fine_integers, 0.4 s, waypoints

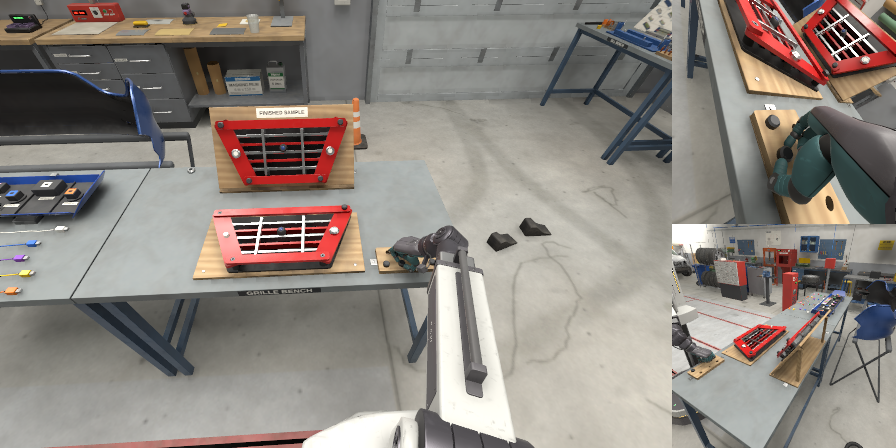R 590 -77 2, 0 -1 -100, 76 65 0, 3, tips 17 30 104, 18 62 104, 6 33 79, -8 30 72, -17 31 63. Base. Head -3 47. Camera 33 167 803, 68 -4 -73, -5 -100 0
59030,-7727,171,13144,28471,-102,309,1740,2955,10415,1844,6182,10370,633,3347,7926,-794,2976,7195,-1655,3068,6341,0,0,0,-528,8183

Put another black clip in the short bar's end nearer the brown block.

59221,-5152,4026,12635,28693,-113,32,1740,3135,10291,1901,5837,10274,698,3220,7406,-788,2844,6686,-1648,3087,6014,17,3,-1,-534,8181
